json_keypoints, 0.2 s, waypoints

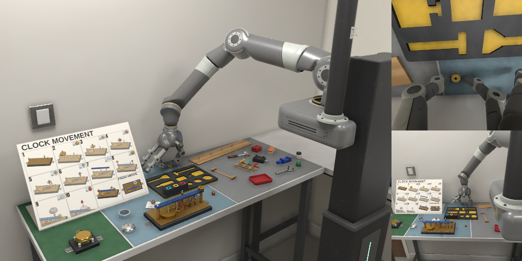R 653 313 887, 12 -1 -99, 7 100 0, 31, tips 0 -28 176, 30 125 157, 0 26 178, -30 125 157. Camera -691 1082 1599, 78 -53 -34, -56 -83 0
{"arm": {"points": [638.0, 314.5, 1006.4, 651.0, 287.8, 887.4, 654.5, 338.6, 887.3], "thumb": [0.0, -28.1, 175.9], "index": [30.3, 124.7, 156.7], "middle": [0.0, 26.1, 178.2], "ring": [-30.3, 124.6, 156.5]}}

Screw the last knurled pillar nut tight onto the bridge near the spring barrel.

{"arm": {"points": [637.9, 314.5, 1003.2, 651.1, 287.7, 884.2, 654.6, 339.1, 884.1], "thumb": [0.0, -28.3, 175.8], "index": [30.3, 124.8, 156.7], "middle": [0.0, 26.0, 178.2], "ring": [-30.3, 124.6, 156.4]}}
